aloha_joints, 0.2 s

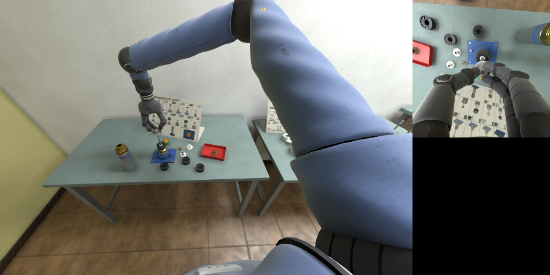R joints 115 9 -116 88 -69 25 92, 807 71 234, 0 0 -100, 24 97 0, 3, tips 0 -13 177, 15 12 178, -15 12 178. Torso joints 644. Base. Head -16 41. Camera 139 -26 707, 72 -21 -66, -28 -96 0
[2.008, 0.151, -2.030, 1.538, -1.199, 0.439, 1.612, 0.02, 0.000, -0.013, 0.177, 0.015, 0.012, 0.178, -0.015, 0.012, 0.178, 0.644, 0.000, 0.000, 0.000, -0.281, 0.716]

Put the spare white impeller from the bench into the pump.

[2.003, 0.153, -2.030, 1.542, -1.197, 0.432, 1.615, 0.00, 0.000, -0.008, 0.175, 0.015, 0.007, 0.176, -0.015, 0.008, 0.176, 0.644, 0.000, 0.000, 0.000, -0.278, 0.717]
